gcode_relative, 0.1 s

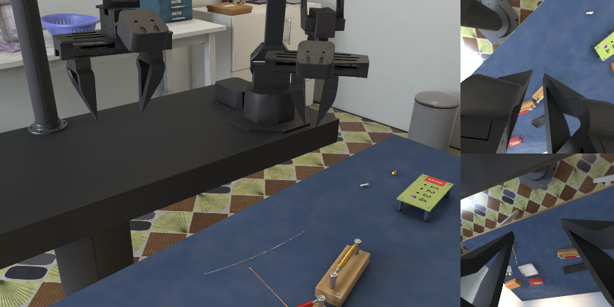R 287 -20 1042, 0 -4 -100, 4 100 -4, 66. L 400 251 994, -1 1 -100, 75 66 0, 16. Camera 857 -257 1268, -71 54 -45, 60 80 0

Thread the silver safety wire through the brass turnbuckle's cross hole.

T2 G91 G1 X4.0 Y-16.1 Z-21.9 A-0.1 B-0.1 C-7.7 S15.6
